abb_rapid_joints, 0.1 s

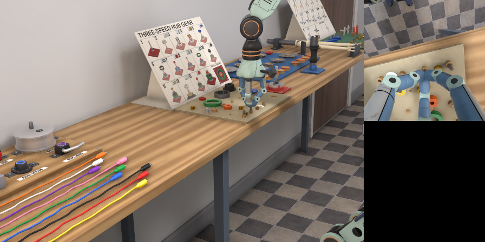R joints -29 26 115 -8 31 -19, 366 219 46, 0 0 -100, 57 82 0, 1, tips 0 -8 146, 6 4 146, -8 5 146. Torso joints 244. Base. Camera -612 1503 551, 67 -66 -33, -71 -70 -4
MoveAbsJ [-29.0,26.5,114.5,-8.5,30.9,-19.1], vmax, fine, tool0;
g_MoveTo 0.5;
Set_thumb [0.0,-8.0,146.1];
Set_index [6.5,3.5,146.0];
Set_middle [-8.0,5.0,145.8];
Set_torso [244.4];
Set_base [0.0,0.0,0.0];

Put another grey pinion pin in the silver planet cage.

MoveAbsJ [-28.8,23.2,114.3,-7.6,34.4,-20.0], vmax, fine, tool0;
g_MoveTo 0.4;
Set_thumb [0.0,2.1,140.5];
Set_index [-6.4,-3.8,137.4];
Set_middle [4.5,-2.8,137.5];
